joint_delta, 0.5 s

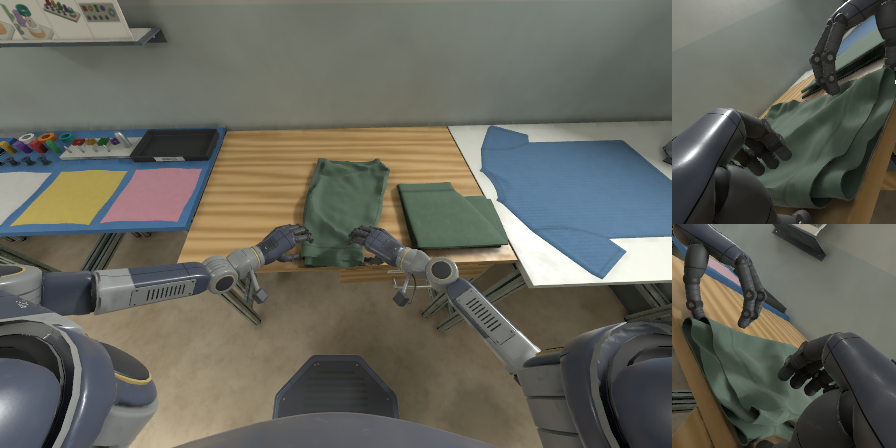R joints 91 33 -118 97 96 -26 -73, 445 -67 155, 36 45 -82, 52 63 57, 58, tips 14 11 124, 21 84 125, 4 85 125, -13 84 122, -28 87 109. L joints 62 69 -137 94 70 23 -10, 456 99 151, 38 -43 -82, -54 61 -58, 48, tips 15 -16 124, 21 -79 125, 4 -79 125, -13 -80 122, -28 -82 109. Torso joints 576. Base. Head 0 54. Camera 104 0 767, 58 0 -81, 0 -100 0

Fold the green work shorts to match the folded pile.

R462489504496459530541505t502495500i500500500m500500500r500500500l500500500 L495463532501528461449504t500504501i500500500m500500500r500500500l500501500 T498 B500500500
